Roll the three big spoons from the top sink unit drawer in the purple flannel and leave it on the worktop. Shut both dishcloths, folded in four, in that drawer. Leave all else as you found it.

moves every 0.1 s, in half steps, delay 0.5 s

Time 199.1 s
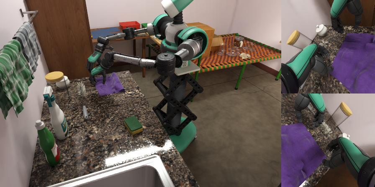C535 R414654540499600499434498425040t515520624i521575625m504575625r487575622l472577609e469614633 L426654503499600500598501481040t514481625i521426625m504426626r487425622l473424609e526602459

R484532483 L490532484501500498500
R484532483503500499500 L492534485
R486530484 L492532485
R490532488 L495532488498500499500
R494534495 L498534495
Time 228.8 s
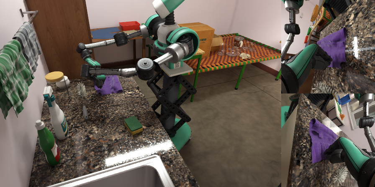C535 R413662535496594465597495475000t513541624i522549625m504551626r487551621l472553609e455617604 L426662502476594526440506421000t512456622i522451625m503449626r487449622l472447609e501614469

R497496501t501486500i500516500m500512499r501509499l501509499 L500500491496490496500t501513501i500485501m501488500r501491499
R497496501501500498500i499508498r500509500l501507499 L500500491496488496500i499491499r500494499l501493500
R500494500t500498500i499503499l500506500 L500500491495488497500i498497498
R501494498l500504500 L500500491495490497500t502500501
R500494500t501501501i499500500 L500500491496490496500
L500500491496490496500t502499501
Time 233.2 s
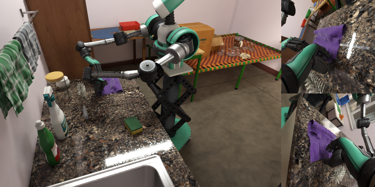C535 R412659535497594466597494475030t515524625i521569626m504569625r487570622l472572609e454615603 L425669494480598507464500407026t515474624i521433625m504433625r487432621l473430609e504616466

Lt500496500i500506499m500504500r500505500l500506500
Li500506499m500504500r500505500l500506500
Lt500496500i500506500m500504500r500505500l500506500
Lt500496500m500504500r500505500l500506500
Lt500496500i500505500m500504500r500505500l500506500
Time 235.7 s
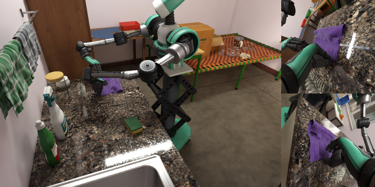C535 R412659535497594466597494475030t515524625i521569626m504569625r487570622l472572609e454615603 L425669494480598507464500407000t513455625i521451625m504451626r487453622l472451610e504616466

L503492499t505473488i500516493m501509495
L503486499t506480492i502513495m502507496
L504482500t506476490i500514494m503508496
L506482501t506473488i499516493m503509495
L504482500t506469485i498518491m502510494
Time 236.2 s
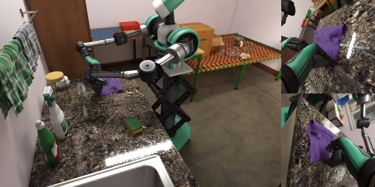C535 R412659535497594466597494475030t515524625i521569626m504569625r487570622l472572609e454615603 L425669494480598507464500407000t512456625i519451625m503451626r487453622l472451610e504616466

L504484500t504501499i503499500m500499498r500496500l501496500
L504484502t503502500
L504486502
Lt503484493i499509496m501504497
Lt503484493
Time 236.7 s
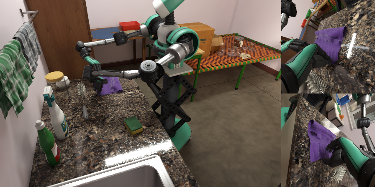C535 R412659535497594466597494475030t515524625i521569626m504569625r487570622l472572609e454615603 L426666494480598507464500407000t511456625i518451625m504451627r487453622l472451610e505615464

Lt502491496i499505498m500503499
Lt501499500i499501500m500501500
R500498500501506498500t500495500i500505500m500505500r500505500l500505500 L499498502501496498500t501503500i500498500m499498500r500497500l499497500
R501498498504514497500t500490500i500510500m500510500r500510500l500510500 L498498504499490497500t501516502i502486503m499490501r500487501l498487502
R503500499506520496500t500486500i500513500m500513500r500513500l500513500 L499498506500486496500t501531501i501471502m498470503r500477501l498475501
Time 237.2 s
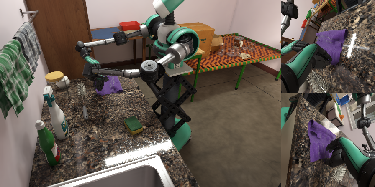C535 R412659535497594466597494475030t515524625i521569626m504569625r487570622l472572609e454615603 L427662494480598507464500407000t513456624i522449625m504449625r487450622l473447610e506614463

R503500499506522496500m500510500l500510500 L499498506500484496500t501533500i500471500m500470500r500475500l500474500
R501500498504522496500l500504500 L497496505500484496500m501479499r501483499l501481499
R502498496505522494500l500501500 L497496505500484496500t500510499i499491498m502491498r500489499l502489498
R501500498507522495500 L499496506500484496500t500503500m501497499r500493499
R501500498506522496500 L498498508500484496500i499499499r500495500
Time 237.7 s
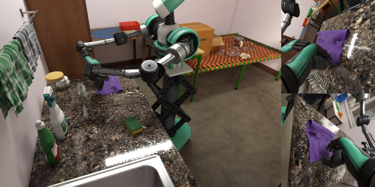C535 R412659535496595468595493468042t515518625i521576626m504576625r487576622l472578609e454616604 L426662494481598506468500405005t514462624i523442627m503443626r487442622l471440611e506614463

R501500498506520496500 L498498508500484496500t501499500m500500499
R501500498506520496500 L498498508500484496500t501499500
R501500498507522495500e500498518 L499496506500484496500
R501500498507522495500 L499496506501486494500
R501498498506522496500 L497496505501484494500
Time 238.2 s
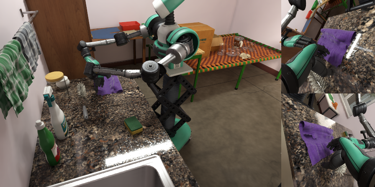C535 R412659535494597475586492449058t515510625i521583626m504583625r487583622l472585609e454618608 L426662496485599504483501402059t514490624i522416626m504416626r487418621l473415609e507615462

R501500498506522496500 L496498507500484496500
R501500498504522496500 L499498506500484496500e504494493
R502500496505522494500 L499498506500484496500
R501498498507522495500 L497496505500484496500
R501498498506522496500 L498496508500486496500
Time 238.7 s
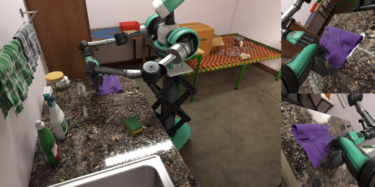C535 R413659534494598482574492433058t515510625i521583626m504583625r487583622l472585609e454619612 L425661498489599502497502400058t515490624i521417625m504416625r488416622l473414609e508615461

R501500498506520496500 L496496507500486496500
R501500498506520496500 L497496505500484496500
R501498498507522495500 L499496506500484496500
R501500498507522495500 L499496506500484496500
R500500500506522496500 L497498505500484496500
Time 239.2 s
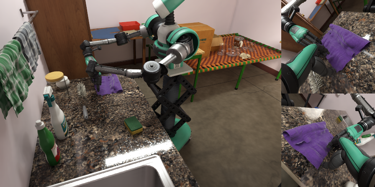C535 R413659534496599490558494419058t515510625i521583626m504583625r487583622l472585609e455620615 L425661499494600501512502401058t515490624i521417625m504416625r488416622l473414609e509614460

R498500499506522496500 L497496505500484496500
R501500498506516496500 L497496505499488497500
R501500498503508499500
L500500500500498500500
hold
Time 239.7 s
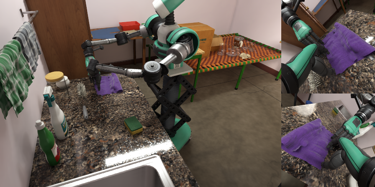C535 R413659534499600497541498409058t515510625i521583626m504583625r487583622l472585609e455620617 L424660501498600500526501403058t515490624i521417625m504416625r488416622l473414609e509614459

hold
R498516499 L497516501
R497532496498498499500 L495534502502502501500
R499542497 L495542502
R499538497 L497538501
R500524500 L500524500500500500500
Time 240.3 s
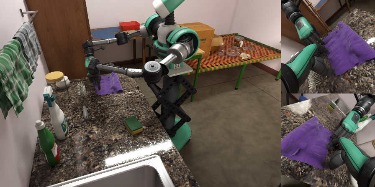C535 R413660534500600500532500405058t515510625i521583626m504583625r487583622l472585609e455620618 L424660502500600500533500406058t515490624i521417625m504416625r488416622l473414609e510614459

hold
hold
hold
hold
R500500500 L500502500
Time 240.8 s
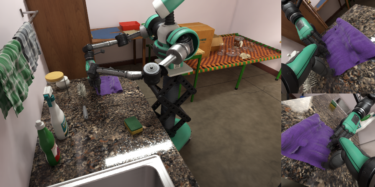C535 R412667533500600499533499406058t515510625i521583626m504583625r487583622l472585609e456623617 L423667502500600501532501405058t515490624i521417625m504416625r488416622l473414609e509617460

R500502500
R500504500 L500504500
R500506500 L500504500
L500504500
R500504500 L500504500
R500504500
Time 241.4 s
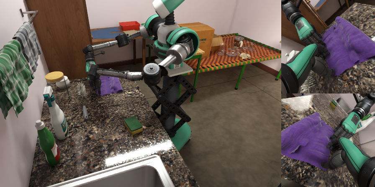C535 R412668533500600499533499406058t515510625i521583626m504583625r487583622l472585609e456624617 L423668502500600501532501405058t515490624i521417625m504416625r488416622l473414609e509618461

R500506500
R500506500
Rt500501500
L500506500
Rt500501499 Lm500500501
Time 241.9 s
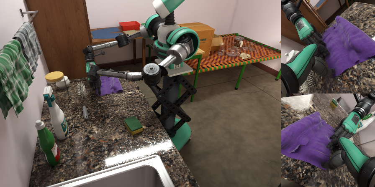C535 R412669533500600499533499406058t515510625i521583626m504583625r487583622l472585609e456624617 L423669502500600501532501405058t515490624i521417625m504416625r488416622l473414609e509618461

Lt500500501
hold
Rt500501500
L501506498t500499500
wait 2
Ri500501499 Lm501499500
L500504500
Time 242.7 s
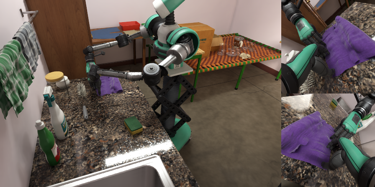C535 R412670533500600499533499406058t515510624i521583626m504583625r487583622l472585609e456624616 L423669502499600501532501405059t515490625i521417625m504417625r488416622l473414609e509618461

Rt500504501i500498500m500497501r500497500l500498500 Lt500498500i500503500m500503500r500503500l500503500
Rt500510500i500492500m500492500r500492500l500492500 Lt500493500i500509500m500509500r500508500l500509500
Rt500513500i500487500m500488500r500488500l500488500 Lt500489500i500512500m500512500r500512500l500512500
Ri500488500m500488500r500489500l500489500 Lt500489500i500511500m500512500r500511500l500510500
Ri500497500m500498499r500496500l500496500 L499506497t500490500i500505500m500506500r500505500l500505500
Rt502522495i500490498m500495498r500496500l500497500 Lt501496500i500503500m500504500r500503500l500502500
Rt504535488i499483495m500491497r500497500l500497500 Lt501496499
Rt504535486i499481494m500489497r500496500l500496500 L500504500t501492498i499504499m500503499r500506500l500505500
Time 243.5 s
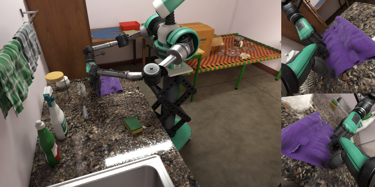C535 R412670533500600499533499406050t515514624i521579625m504580626r487579622l472580609e456624616 L423669502499600501532501405051t515487625i521422625m504421626r488421622l473420609e509618461

Rt502520492i500486496m500491498r500495500l500494500 Lt502479495i499511498m500507498r500506500l500506500
R499502502t501504499i500493499m500495500r500494500l501494500 L501504498t503472491i499515496m500509497
Rt500497503i500496500m500498501r500494500l501494500 Lt502481494i500511497m500508498r500503500l500504500
R500504500t499493504i500497501r500495500l500495500 Lt500495499i500504499m500506499r500504500l500504500
R500506500t499492504m500500501r500496500l500496500 L500502500t499505503i500500501m500502501r500505500l500505500
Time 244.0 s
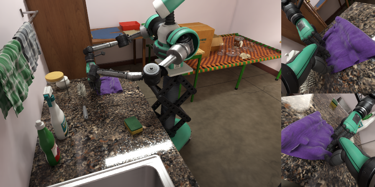C535 R412670533500600499533499406004t517545618i520561622m504567623r487569622l472571609e456624616 L423669502499600501532501405033t515478624i521430625m504429626r488430622l472428609e509618461

Rt499492503i500500501m500500501r500496500l500497500 Lt499508503i500499501m500500501l500504500
Rt500494502l500497500 L499504502t499508503i500498501m500500501r500504500l500504500
Rt500495502i500502501m500500501r500498500 L500506500t499506502i500498501m500500501r500503500
Rt500496502 Lt499505502
R499506502t500496502i500502501 Lt499505502i500497502
